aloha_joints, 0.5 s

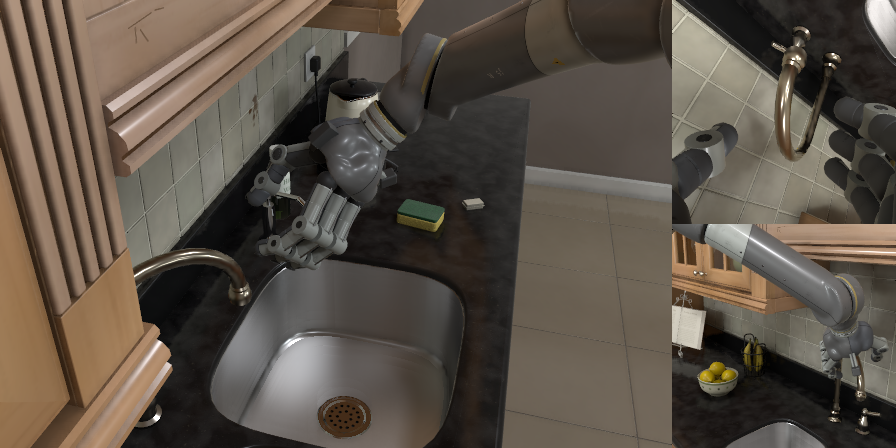R joints 88 34 -5 86 41 66 127, 225 -691 1262, 67 -29 -69, 12 95 -29, 80, tips 0 -53 176, 30 50 178, 0 50 178, -30 50 178. Torso joints 931. Camera 526 -5 1725, -42 -73 -53, -87 49 1
[1.536, 0.597, -0.093, 1.500, 0.713, 1.152, 2.214, 0.52, 0.000, -0.053, 0.176, 0.030, 0.050, 0.178, 0.000, 0.050, 0.178, -0.030, 0.050, 0.178, 0.931]

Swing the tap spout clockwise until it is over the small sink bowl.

[1.550, 0.616, -0.069, 1.516, 0.787, 1.123, 2.165, 0.52, 0.000, -0.052, 0.176, 0.030, 0.051, 0.178, 0.000, 0.051, 0.178, -0.030, 0.051, 0.178, 0.931]
